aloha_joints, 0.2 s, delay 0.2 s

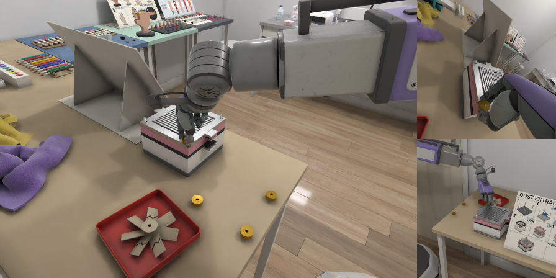R joints -20 78 92 -37 -64 75, 669 126 876, 0 -1 -100, 74 -68 0, 17, tips 15 31 122, 24 62 123, 6 64 122, -8 30 72, -16 31 63. Torso joints 695. Base. Camera 391 517 1216, 40 -71 -58, -85 -52 5
[-0.347, 1.364, 0.092, -0.638, -1.122, 1.302, 0.18, 0.015, 0.031, 0.122, 0.024, 0.062, 0.123, 0.006, 0.064, 0.122, -0.008, 0.030, 0.072, -0.016, 0.031, 0.063, 0.695, 0.000, 0.000, 0.000]

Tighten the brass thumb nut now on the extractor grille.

[-0.370, 1.374, 0.121, -0.665, -1.320, 1.561, 0.01, 0.018, 0.059, 0.109, 0.022, 0.049, 0.119, 0.005, 0.052, 0.117, -0.008, 0.028, 0.066, -0.016, 0.030, 0.059, 0.695, 0.000, 0.000, 0.001]
